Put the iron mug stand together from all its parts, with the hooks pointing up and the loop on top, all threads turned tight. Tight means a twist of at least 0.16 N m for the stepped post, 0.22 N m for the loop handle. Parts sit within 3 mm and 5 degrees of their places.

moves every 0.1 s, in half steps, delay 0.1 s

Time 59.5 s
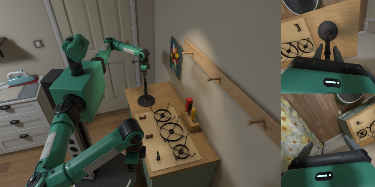C538 R487686364499600499514501599110e407668337 L500732605500600500507500600036e424676660

L497498500500394500500
L497498500500392500500
L497498500500392500500
L499498499500394500500
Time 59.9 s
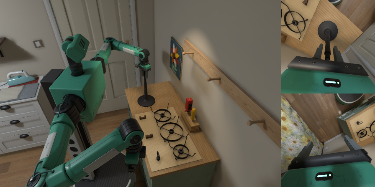C538 R487686364499600499514501599110e407668337 L500732605500600500431500573036e424675660

Re504500498 L499500499500394500500e500508500
L499498501500392500500
L499498501500400500464
L497500500500440500500
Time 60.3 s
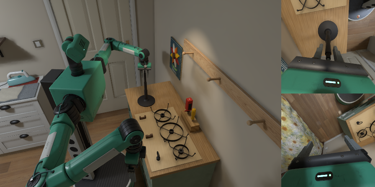C538 R487686364499600499514501599110e407668337 L500732605501600499400500498036e424676660

L497498500501480499500
hold
L499498501500500500500
hold
hold
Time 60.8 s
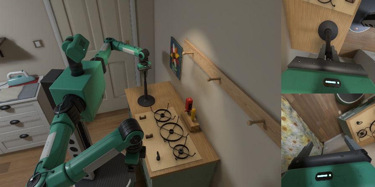C538 R487686364499600499514501599110e407668337 L500732605501600499404501471018e423676660

L497498500500548500500
L497498500500596500500
L497498500500610500500
L497498500500610500500
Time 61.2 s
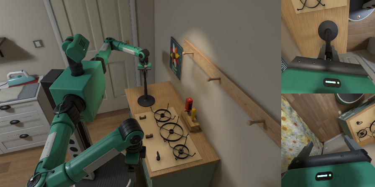C538 R487687364499600499514501599110e407668337 L500732605501600499402501518018e424676660

L497498500500612500500
L497498500500612500500
L496498502500610500500
Re504500498 L496498502500610500500e503506500
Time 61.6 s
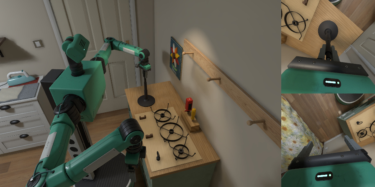C538 R487687364499600499514501599110e407668337 L500732605500600500449500586018e424675660

L496498502500612500500
L494498503500612500500
L494498503500612500500
L494498503500612500500
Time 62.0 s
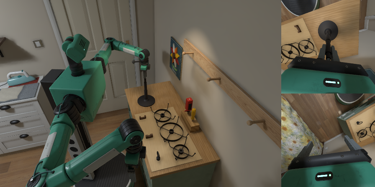C538 R487687364499600499514501599110e407669337 L500732605500600500532500595018e424676660

L496498504500610500500
L496498504500610500500
L496498504500610500500
L497498506500612500500
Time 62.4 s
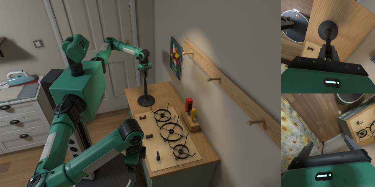C538 R487687364499600499514501599110e407669337 L500732605501600500593499537018e424675660

L497498506500612500500
Re504500498 L497498506500610500500e500508500
L497498506500610500500
L499498507500610500500
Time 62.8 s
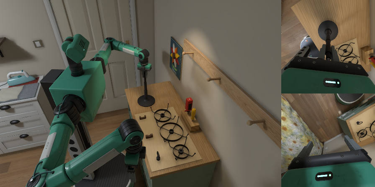C538 R487687364499600499514501599110e407669337 L500732605501600500589499454018e424676660

L500498506500610500500
L500498506500608500500
L500498506500592500500
L500498506500570500500
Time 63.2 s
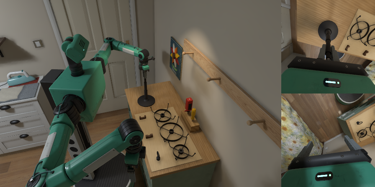C538 R487687364499600499514501599110e407669337 L500732605501600500526500404018e424676660

L500498503500552500500
L499498504500540500500
L497498503500530500500
L497498503500522500500
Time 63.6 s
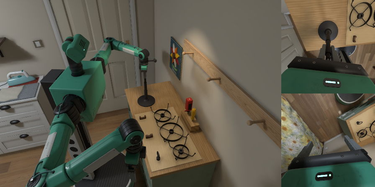C538 R487687364499600499514501599110e407669337 L500732605501600500489500401018e424675660

hold
hold
hold
L499498501
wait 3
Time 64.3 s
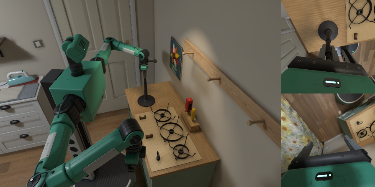C538 R487687364499600499514501599110e407669337 L500732605501600500483500401018e424675660

L497498500500500500522
hold
hold
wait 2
L499500501
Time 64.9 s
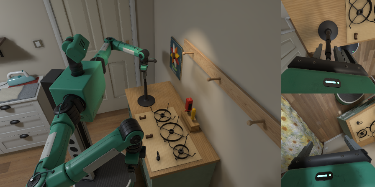C538 R487686364499600499514501599110e407669337 L500732605501600500483500401040e424675660

hold
hold
L497482500
L497462503499502499500
L497432503
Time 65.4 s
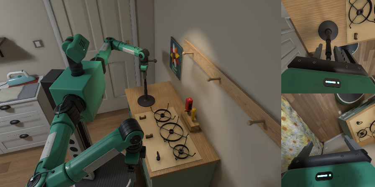C538 R487686364499600499514501599110e407669337 L500731605501600500483500401040e424675660

L500408497500498500480
L505402480501490501500
L510414460500478500500
L517470431500464500500
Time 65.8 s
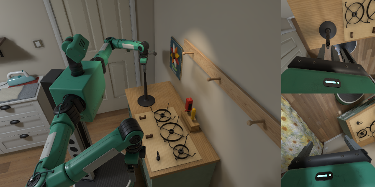C538 R487686364499600499514501599110e407669337 L500713604502600499485500401020e427675660

L520528407501450501500
L521556400501446501500
L521560400500446500500e595500467
L521562400499446499500e597504462
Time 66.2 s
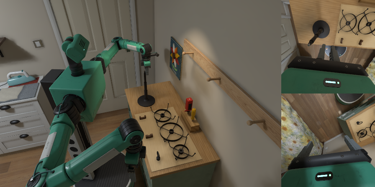C538 R487687364499600499514501599110e407669337 L505715585501600501519500402020e445674655

L518562400499446499500e601510454
L520562401500446500500e602512444
L522560401500446500500e599520436
L524560400500446497500e596528428
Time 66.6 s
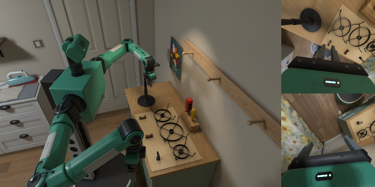C538 R487687364499600499514501599110e407669337 L510729563501600501558500418020e467676645

L521562400500446497500e590532422
L520564404499448499500e580532421
L520566404499448499500
L521566406499448499500
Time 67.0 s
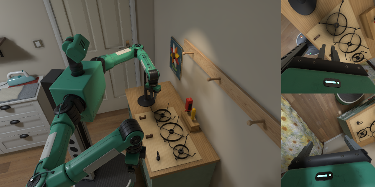C538 R487687364499600499514501599110e407669337 L515743540501600501586500448020e487682628

L521570408499450499500
L520574410499450499500
L519574411499450499500
L519572417499454499500e531548412
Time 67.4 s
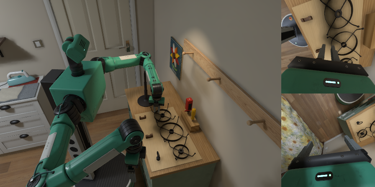C538 R487687364499600499514501599110e407669337 L521759519500600501599500485020e500693609

L516566426500458500500e523544418
L513550444499468499500e514536437
L508532467499480499500
L506518484499488499500
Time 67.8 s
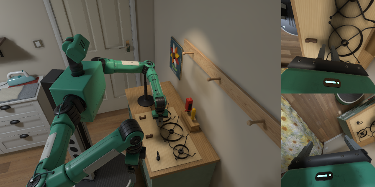C538 R487687364499600499514501599110e407669337 L524773502499600501599500516020e505702591

L502508491499494499500
L500502497
hold
L499498501500500500500
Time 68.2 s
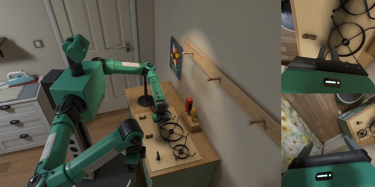C538 R487687364499600499514501599110e407669337 L525776499500600500598500522020e506704588

hold
hold
hold
L499498504
hold
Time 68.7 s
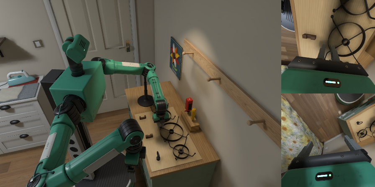C538 R487687364499600499514501599110e407669337 L525776499500600500598500522020e506704588

hold
hold
Re499488499 L500510503e497498494
L500524503500498500500
L499544504
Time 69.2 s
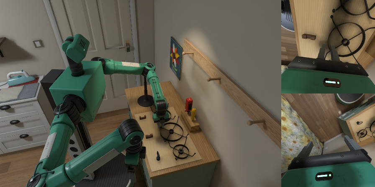C538 R487686364499600499514501599110e406668337 L526777499500600500598500522020e505704588

L499562504499498499500
L500564503
L497560503
L497544503
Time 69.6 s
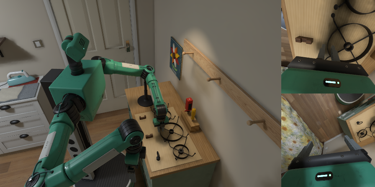C538 R487687364499600499514501599110e406667337 L526789499500600500597500524020e503710587

L499526501
L499516501
L499508501
L499502501
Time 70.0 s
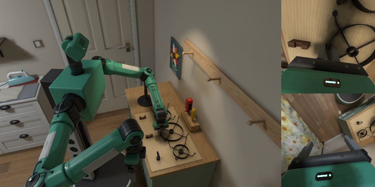C538 R487687364499600499514501599110e406667337 L526797500500600500597500524020e502714585

hold
hold
L499498501500500500480
hold
hold
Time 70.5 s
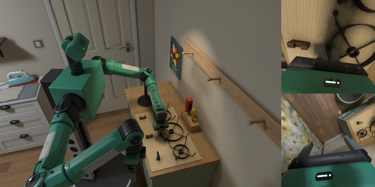C538 R487687364499600499514501599110e406667337 L526798499500600500597500524019e502714585

hold
L499496504
L499484504
L499464501e509480502
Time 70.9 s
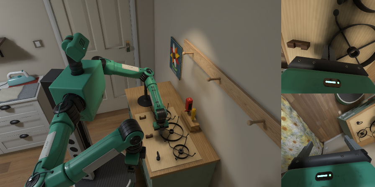C538 R487687364499600499514501599110e406667337 L526797500500600500597500523003e502714585

L500432500e513464509
L497404503e515454513
L487390515e511448526
L473390527e505448539
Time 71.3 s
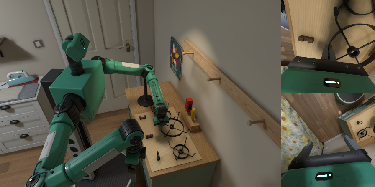C538 R487687364499600499514501599110e406667337 L525781500500600500597500524003e504707588

L455398540e497454548
L440408554e488458557
L435416560e482460565
L435416562e478460566
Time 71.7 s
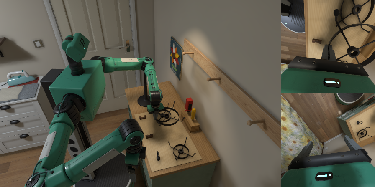C538 R487687364499600499514501599110e406667337 L515760509500600500597500524003e503697600

L441416565e475458563
L446414568e469458567
L455412570e465452565
L465410574
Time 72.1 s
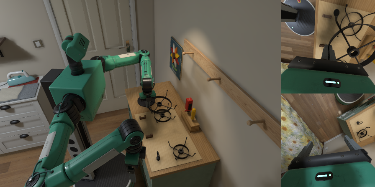C538 R487687364499600499514501599110e406667337 L502742523500600500597500524003e497688615

L477408579
L485410581
L493412585
L495416588
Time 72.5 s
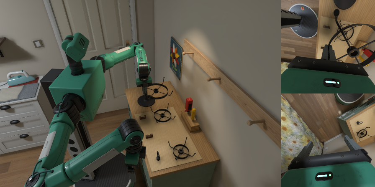C538 R487687364499600499514501599110e406667337 L498722540500600500597500523003e486677630

L489428595
L479442603
L469460608
L461478611
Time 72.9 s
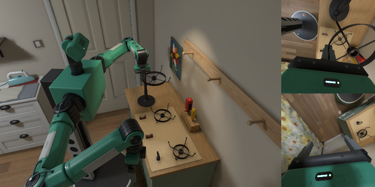C538 R487687364499600499514501599110e406667337 L495708562500600499597500523003e466672646

L455494611
L450504608
L451508601501498499500
L456510590e371504517
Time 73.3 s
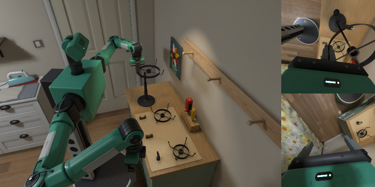C538 R487686364499600499514501599110e406667337 L485708586500600500597500523003e434672658

L466508567e406508509
L479502543501500499500
L488500525
L494500513
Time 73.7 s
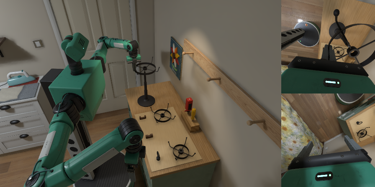C538 R487686364499600499515501599110e406667337 L478710599499600500597501524003e412673660

hold
hold
L497496500
L497496500501500496500
hold
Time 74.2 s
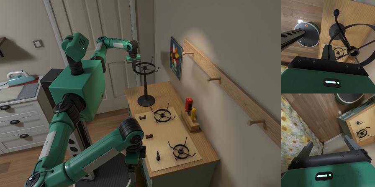C538 R487686364499600499514501599110e406667337 L478710600499600500597501524003e409673660

hold
L499502499501500496500
L500512497503500494500
L498526496
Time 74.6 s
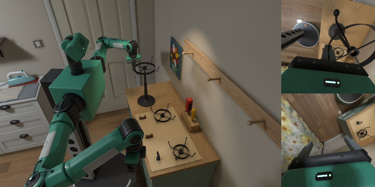C538 R487686364499600499514501599110e406667337 L478711600501600501597499524003e409673660

L499538499501500496500
L497550500
L497558500
L497562500
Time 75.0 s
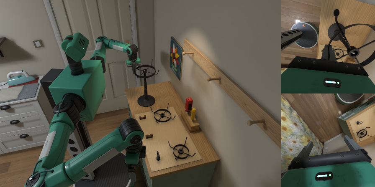C538 R487686364499600499514501599110e406667337 L478720600502600502597497524003e407672660

L497560500
L497556500e506502500
L497550500
L499536501
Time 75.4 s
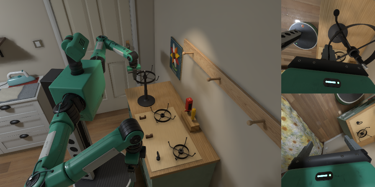C538 R487686364499600499514501599110e406667337 L478736600502600502597498524003e408671660

L497522500
L497512500
L497508500
hold
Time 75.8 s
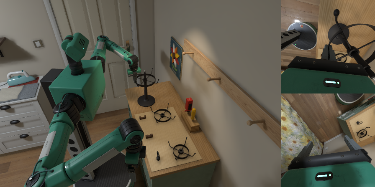C538 R487686364499600499514501599110e406667337 L478741600502600502597497524003e408670660

hold
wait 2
L499496499
L500496497
hold
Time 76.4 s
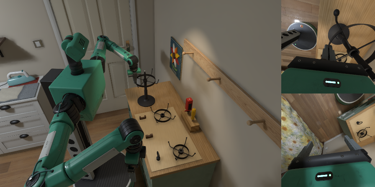C538 R487686364499600499514501599110e406667337 L478742600502600502597497524003e409670660

hold
L497496500
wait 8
L499502501
L497506503
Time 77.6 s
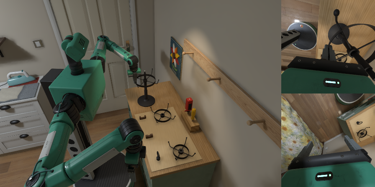C538 R487686364499600499514501599110e406667337 L478742600502600502597497524003e409670660

L499506501
L499504501
L500502500
hold
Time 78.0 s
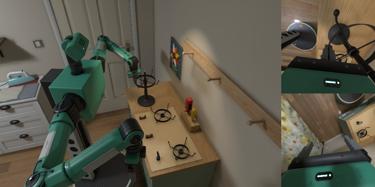C538 R487686364499600499514501599110e406667337 L478744600502600502597497524003e409670660

hold
L497498503
hold
L494498500
